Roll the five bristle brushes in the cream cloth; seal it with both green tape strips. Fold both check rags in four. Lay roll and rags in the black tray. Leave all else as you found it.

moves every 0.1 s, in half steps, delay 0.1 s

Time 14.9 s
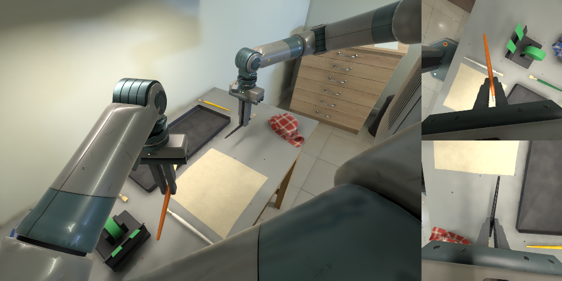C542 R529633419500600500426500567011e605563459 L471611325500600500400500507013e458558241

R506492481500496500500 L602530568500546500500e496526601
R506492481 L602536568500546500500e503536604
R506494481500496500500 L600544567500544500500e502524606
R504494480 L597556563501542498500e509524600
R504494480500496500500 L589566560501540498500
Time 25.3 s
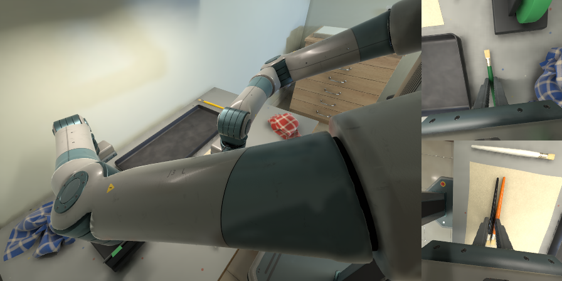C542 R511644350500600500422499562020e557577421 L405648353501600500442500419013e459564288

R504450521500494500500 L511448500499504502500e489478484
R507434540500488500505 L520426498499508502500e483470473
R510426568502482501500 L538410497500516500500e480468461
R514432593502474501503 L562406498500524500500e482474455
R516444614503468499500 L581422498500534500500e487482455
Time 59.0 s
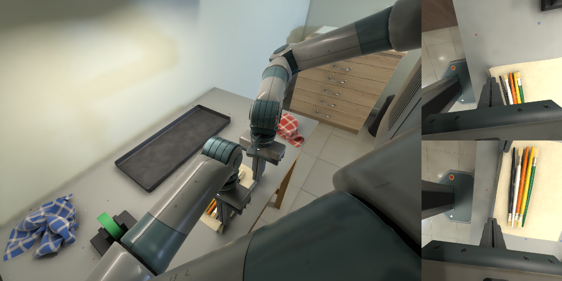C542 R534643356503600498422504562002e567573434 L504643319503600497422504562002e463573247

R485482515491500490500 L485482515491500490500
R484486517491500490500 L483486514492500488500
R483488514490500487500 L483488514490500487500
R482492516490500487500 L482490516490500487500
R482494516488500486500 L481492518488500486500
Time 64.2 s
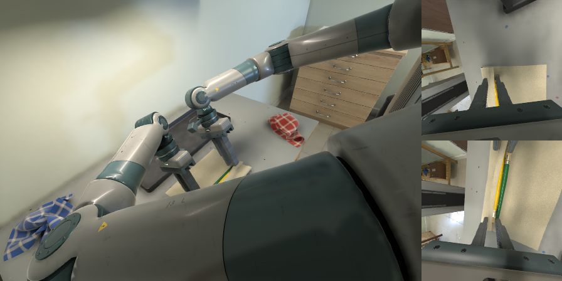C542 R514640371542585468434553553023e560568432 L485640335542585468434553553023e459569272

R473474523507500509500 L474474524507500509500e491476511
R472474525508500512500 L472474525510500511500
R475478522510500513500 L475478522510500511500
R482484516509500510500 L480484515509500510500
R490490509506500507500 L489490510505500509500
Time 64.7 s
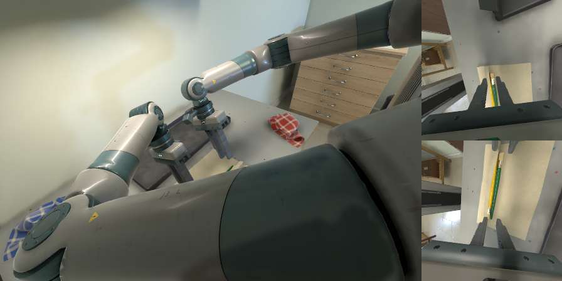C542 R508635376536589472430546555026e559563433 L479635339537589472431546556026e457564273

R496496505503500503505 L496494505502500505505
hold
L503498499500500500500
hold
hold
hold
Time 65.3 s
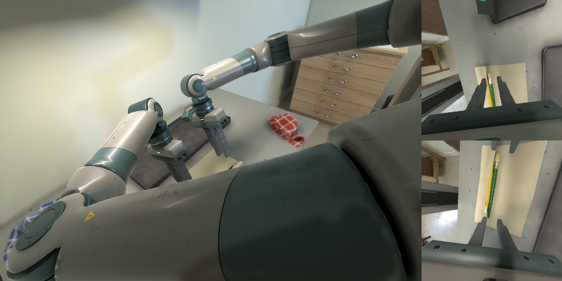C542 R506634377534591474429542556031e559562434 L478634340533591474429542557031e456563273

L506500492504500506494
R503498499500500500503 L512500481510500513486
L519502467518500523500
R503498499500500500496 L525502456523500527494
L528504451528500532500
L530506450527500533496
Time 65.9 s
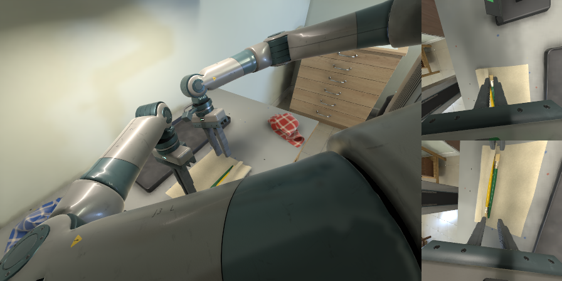C542 R506634377534591474429542556028e559562434 L480635336523596482425529560011e456563263

L531508453527500533500
L531512454527500533495
L527522464526500531500
L524532474524500530500
L517538486517500522500
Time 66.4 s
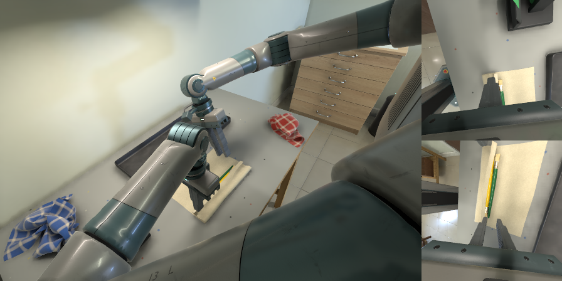C542 R506635377534591474429543556028e559562434 L486638326497600502422496562000e460564245

L511534496512500514500
L504522502506500507500
hold
hold
L503498499
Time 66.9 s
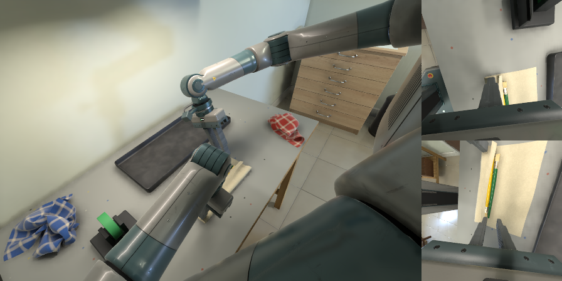C542 R506635377534591474429543556028e559562434 L488644324486598511423483561000e463569240

hold
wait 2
L498498504
L495498507
L489498510
L488498512
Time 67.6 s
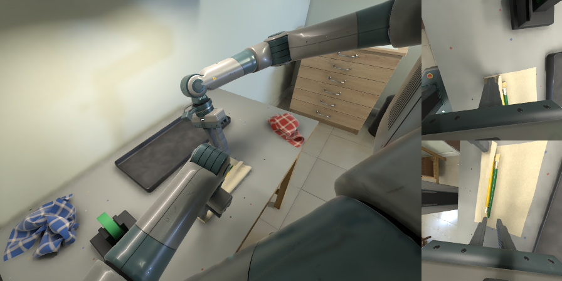C542 R506635377534591474429542556028e559562434 L487644324486598511423483561000e463569240

L486498513
L486498513
L485498515
L485498515
L485496515
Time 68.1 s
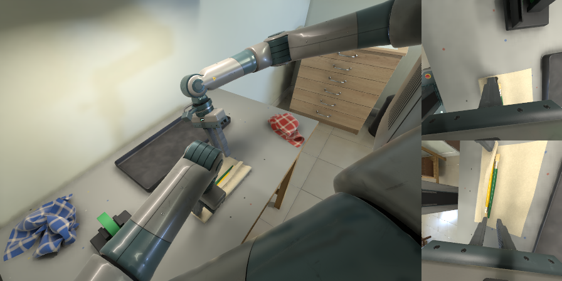C542 R506635377534591474429542556028e559562434 L483644327486598511423483561000e462568242

L484496513500500500500
L486492513
L486490512499500497500
L488488512497500497500
L489486510
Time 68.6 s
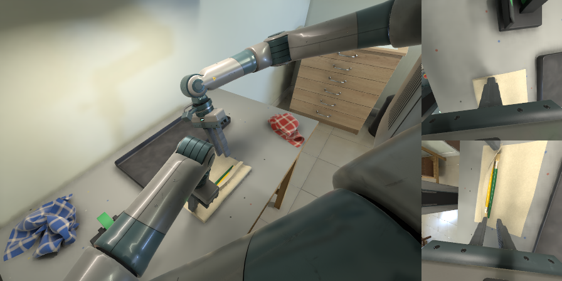C542 R506635377534591474429542556028e559562434 L480643330487599510423484562000e461567243

L492486509497500497500
L495488507
hold
L501496503
hold
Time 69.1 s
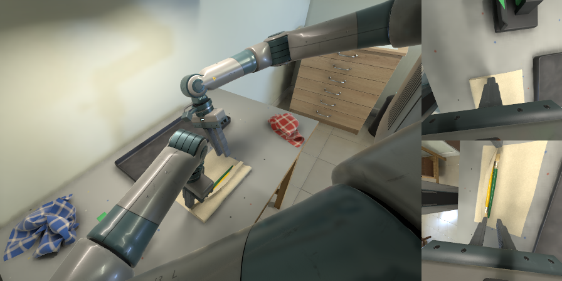C542 R506635377534591474429542556028e559562434 L478641332489599509423486562000e460566245

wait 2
R506496516504500506500 L503492497496506498500e493488506
R511494535509500510500 L504486495493512495500
R520490561514502517500 L506480492491520492500
R526490581517500522500 L511476490488526488500
R532490592518500525500 L516478483488532488500
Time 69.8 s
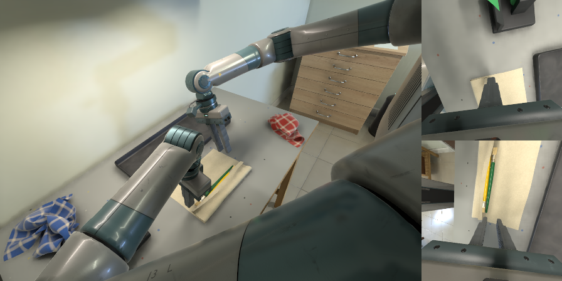C542 R508634384527594479427534559028e562560438 L478639331493600506427491568000e459563246

R534494593518500523500 L519480480489536491500
R537496592519500521500 L522488475492538494500
R537496592519500521500 L524494474495538496500
R539498591517500521500 L528510471499538497500
R538500588515500520500 L527524472500536500500
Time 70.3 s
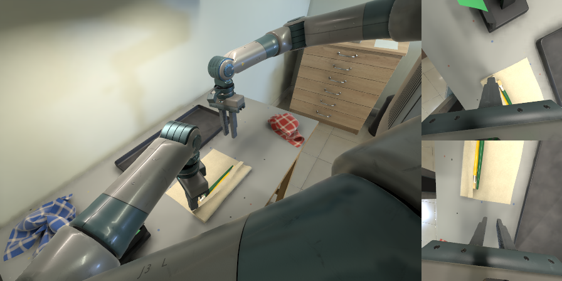C542 R515633404510599492422512562028e579555452 L482636326500600500448500586000e457560246

R536500574513500516500 L522536479500526500500
R527500558510500513500 L514538488500516500500
R516500533 L504526495
L503512499500502500500
L501502498
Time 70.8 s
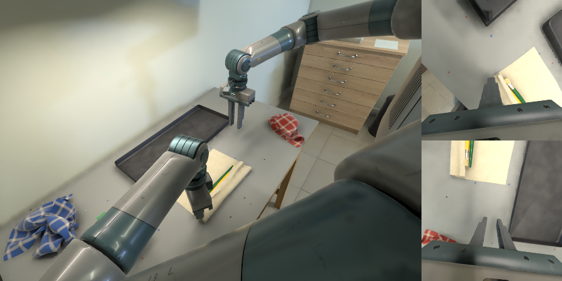C542 R520633418499600500422500562028e594553459 L485643323500600500462500593000e459562244

R503498499
hold
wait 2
L498498504
L494498508
L490498518
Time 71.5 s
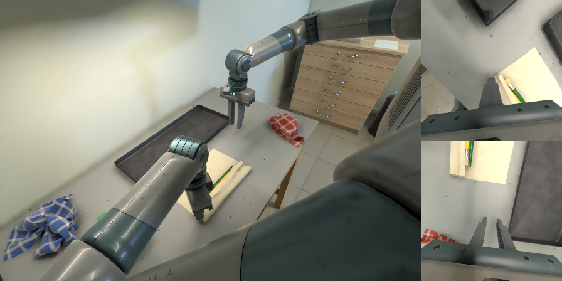C542 R520633418500600500422500562028e594553459 L485643323500600500462500592000e459562244

L491500522
L495500526
L499498528
L506498527
L513498525
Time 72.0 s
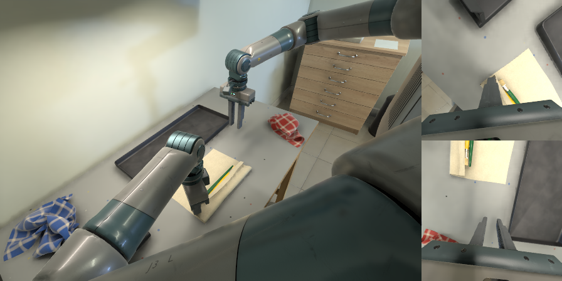C542 R520633418500600500422500562028e594553459 L483644328500600500462500592000e458563248

L518498523
L522496525
L523496523
L523498523
L522498520
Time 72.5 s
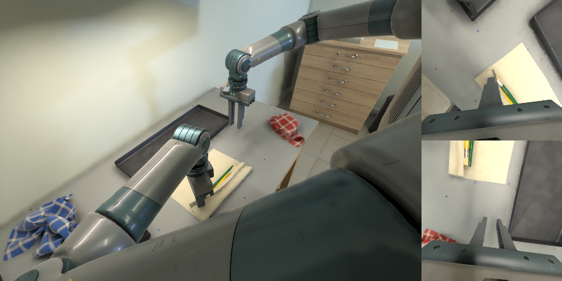C542 R520633418500600500422500562028e594553459 L487643333500600500462500592000e458565254

L522498520
L524498521
L524498521
L524498521
L522498520
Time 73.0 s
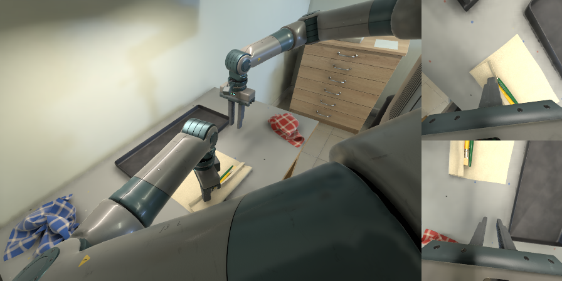C542 R520633418500600500422500562028e594553459 L491643338500600500462500592000e458567260

L522498520
L524498521
L524498521
L524498521
L522498520
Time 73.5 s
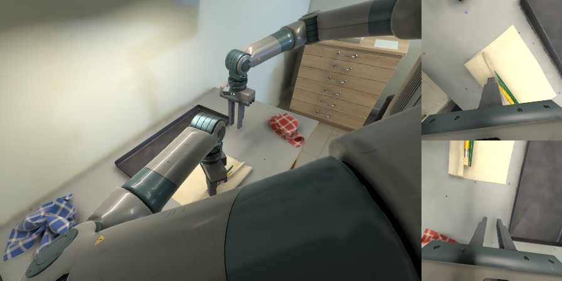C542 R520633418500600500422500562028e594553459 L496643343500600500462500592000e459569267

L522498520
L521498522e503502534
L523498523
L521498522
L524498521
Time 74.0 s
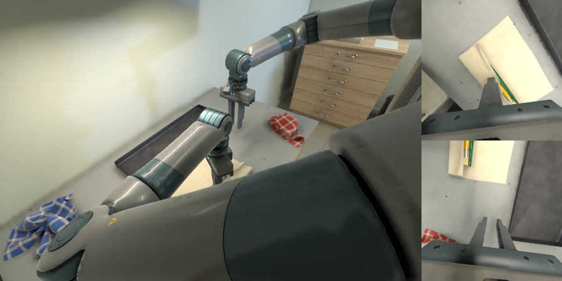C542 R520633418500600500422500562028e594553459 L500643348500600500462500592000e460571273

L522500520
L522500520
L516498518
L514498513
hold
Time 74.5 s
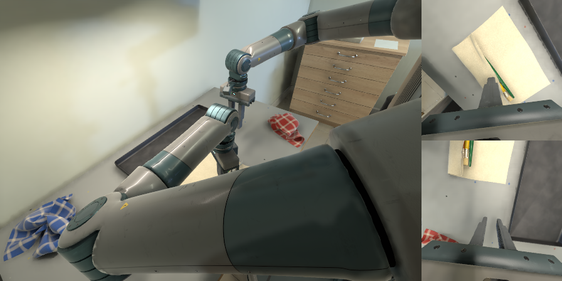C542 R520633418500600500422500562028e594553459 L504643353500600500462500592000e462572280

L506498502
hold
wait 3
L499500497
hold
hold
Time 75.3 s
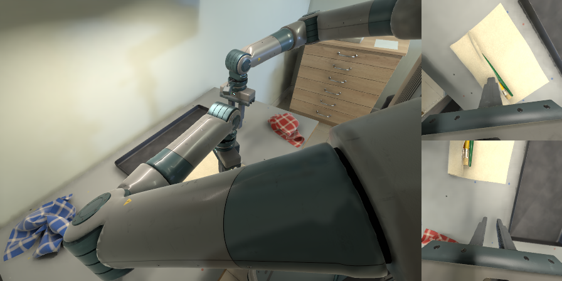C542 R520633418500600500422500562028e594553459 L505643354500600500462500592000e462573281

hold
hold
R503498503 L507498503
R506500507 L510498511
R508500512 L519498521
R511500516 L523498527
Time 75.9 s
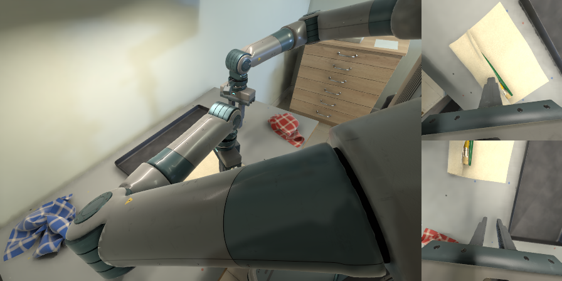C542 R521633419500600500422500562028e594553460 L506643355500600500462500592000e462573282

R513500521 L527498533
R515500522 L527498533
R515500522 L529498534
R513500521 L527498533500498500500
R513500521 L527500533
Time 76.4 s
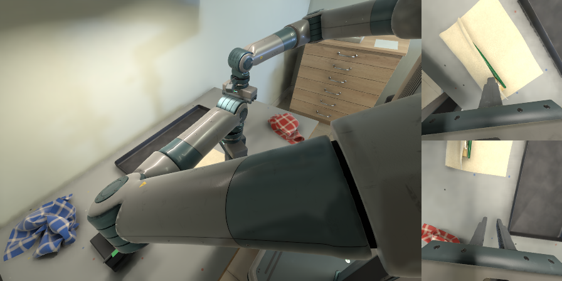C542 R523634423500600500422500562028e598552461 L512643362500600500462500592000e465575290

R513500521 L527500533
R513500521 L527500533502496501500
R512500518 L526500535502494501500
R512500518 L521500537500490500500
R512500518 L515500537500486500500
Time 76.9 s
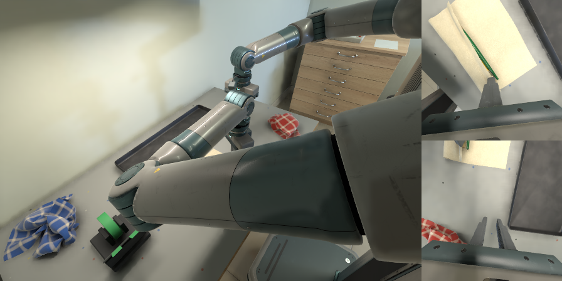C542 R526634428500600500422500562028e602552462 L517644370500600500459500591000e469577299

R510500517 L506500531500484500500
R508500512 L500500524502484501500
L498500514502488501500
hold
hold
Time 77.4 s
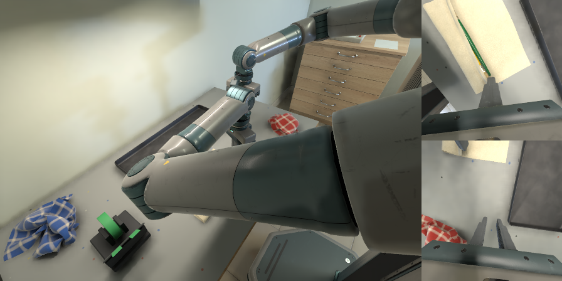C542 R527635432500600500422500562028e605551463 L518644376500600500450500586000e472578305

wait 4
R500496496
hold
hold
R499498497
hold
hold
L494498489500498500500
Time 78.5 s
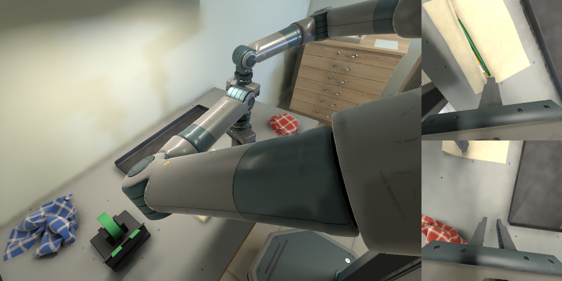C542 R527634431500600500422500562028e605551463 L518644376500600500449500586000e472578305

L485496478500494500500
L476496466500490500500
L468496458500486500500
L462496451500484500500
L460496450500484500500
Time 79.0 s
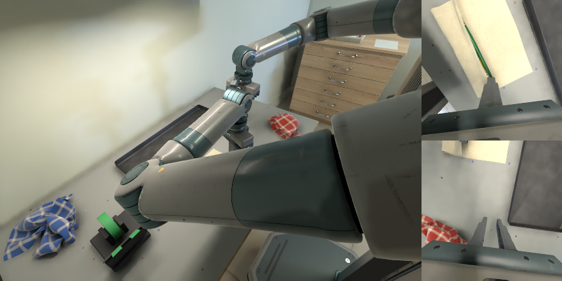C542 R527635431500600500422500562028e605551463 L514644372500600500445500584000e470578300

L459496449500484500500
L460498450500484500500
L460498450500484500500
L460498450500486500500
L458498451500486500500
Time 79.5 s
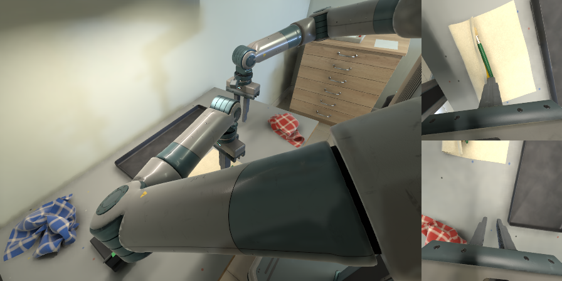C542 R527635431500600500422500562028e605551463 L506643361500600500435500576000e465577287

L458498451500486500500
L458500451500486500500
L460500452500486500500
L460500452500488500500
L460500452498488499500
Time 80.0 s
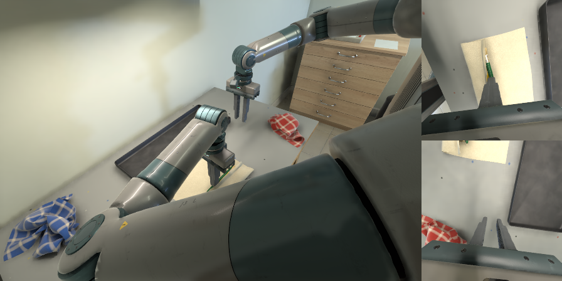C542 R527634431500600500422500562028e605551463 L496643351500600500428500569000e462575273

L460502452498490499500
L460502452500492500500
L460502452
L460502452500496500500
L460502452
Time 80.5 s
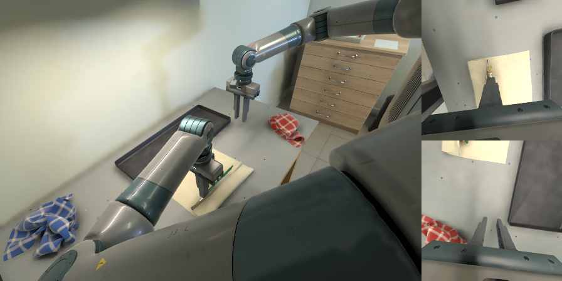C542 R527635431500600500422500562028e605551463 L488644340500600500423500564000e461572260

L461502453
L466502457
L475502467
L486500481
L495500491
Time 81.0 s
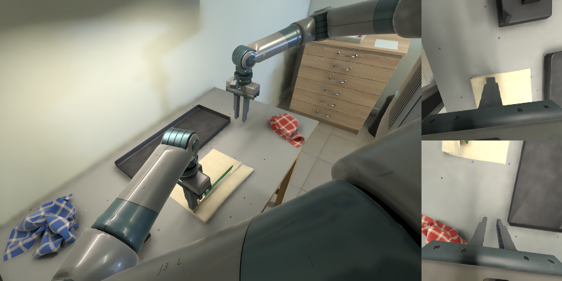C542 R527634431500600500422500562028e605551463 L480645331500600500422500563000e460568249

hold
hold
R494498489e482496497 L499492502499498502514
R482498475 L495482507500498500510
R460500450 L487470516
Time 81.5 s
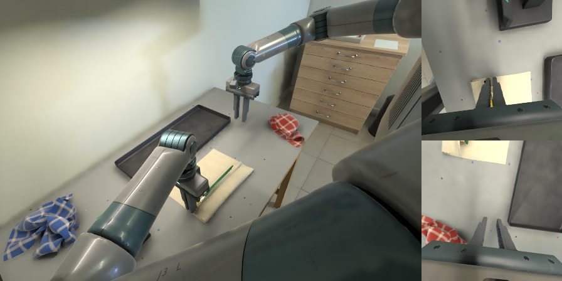C542 R526634430500600500422500562028e604551463 L479644330500600500422500562013e460568248

R445502431 L477464527500500500506
R432504414 L470466539
R427504407 L464472548502500501511
R424508404 L463484551
R426510405 L464492554500500500515e490492553
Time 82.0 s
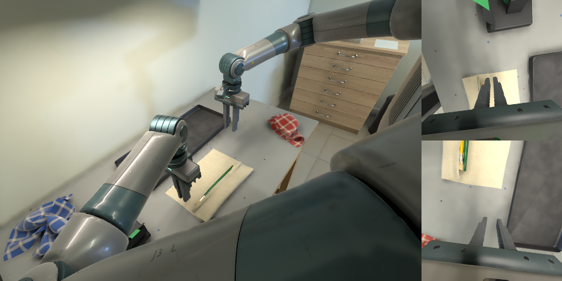C542 R514635414500600500422500562028e589554457 L473638337500600500422500562010e458565253

R426514403 L465502557
R427518406 L465510555499500502503
R430526411 L469524546
R436534420 L478534536
R455538442 L486536522
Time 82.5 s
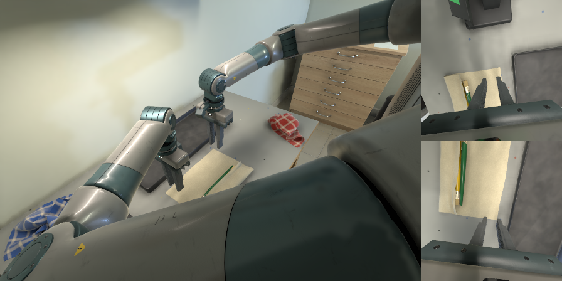C542 R498640394500600500422500562028e568559443 L465641349500600499422501562028e457565264

R474534465 L494528513
R491522485 L498516504
hold
hold
hold
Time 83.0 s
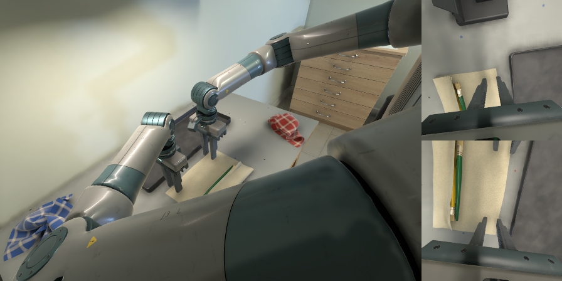C542 R493646387500600500422500562028e562564435 L463646351500600500422500562028e458567267

hold
hold
R504498502
hold
R504498502
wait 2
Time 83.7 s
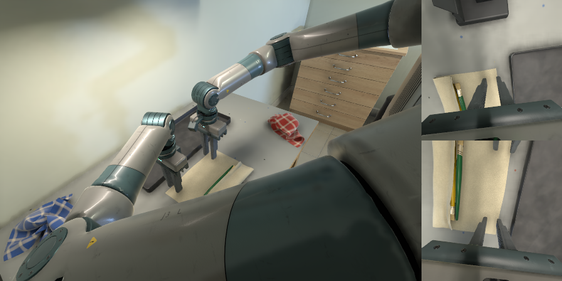C542 R493646388500600500422500562028e562564436 L463646351500600500422500562028e458567267

R507490499497500497500 L504490495499500497500
R515480496494500493503 L509480489494500493503
R530466491488500486500 L516468478488500486500
R546460485485500480495 L523460466485500480494
R561460479482500477500 L531462454481500474500
R573468473481500474495 L536466446479500473500
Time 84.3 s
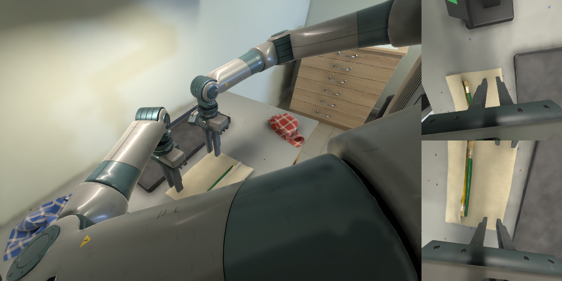C542 R498640386508599493422511562024e563562437 L466641347509599493422511562025e457565267

R578480470482500477500 L543478440477500473500
R579492469485500480496 L548488438477500473496
R575504467487500484500 L550500439479500473500
R568512468489500484500 L550508445482500477500
R552516475 L540514458487500484500
